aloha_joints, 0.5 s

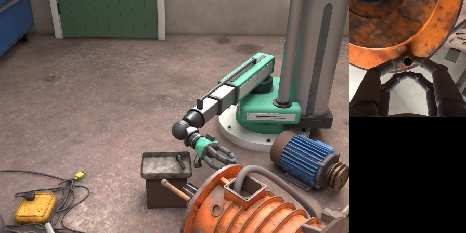R joints -59 108 108 82 -78 160, 233 762 309, -72 68 -13, -60 -71 -36, 17, tips 19 -16 146, 18 16 146, -18 4 143, -18 -6 143. Torso joints 12. Camera 349 1907 1184, 6 -86 -51, -100 -6 -1
[-1.026, 0.108, 0.108, 1.433, -1.367, 2.795, 0.13, 0.019, -0.016, 0.146, 0.018, 0.016, 0.146, -0.018, 0.004, 0.143, -0.018, -0.006, 0.143, 0.012]

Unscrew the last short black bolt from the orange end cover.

[-1.029, 0.103, 0.103, 1.386, -1.366, 1.925, 0.01, 0.018, 0.005, 0.136, 0.018, -0.015, 0.130, -0.018, -0.017, 0.130, -0.018, 0.016, 0.130, 0.012]
